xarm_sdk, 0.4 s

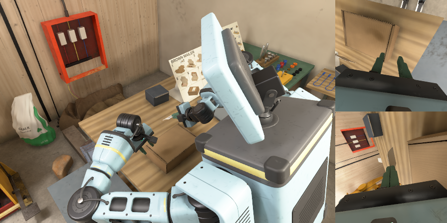R 500 -89 1023, 82 -1 -58, -58 2 -82, 0. L 448 132 1001, 1 -34 -94, -3 94 -34, 36. Base. Camera -104 518 1760, 57 -52 -64, -69 -73 -1
right.set_servo_cartesian([500.1, -89.4, 1022.7, -125.4, 0.6, -90.9])
right.set_gripper_position(0)
left.set_servo_cartesian([448.3, 131.7, 1000.7, -159.8, -0.3, -178.4])
left.set_gripper_position(280)
base.move(0.0, 0.0, 0.0)

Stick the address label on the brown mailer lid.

right.set_servo_cartesian([403.4, -26.4, 1008.9, -123.9, 0.6, -88.1])
left.set_servo_cartesian([448.3, 131.9, 1000.9, -159.8, -0.2, -178.4])
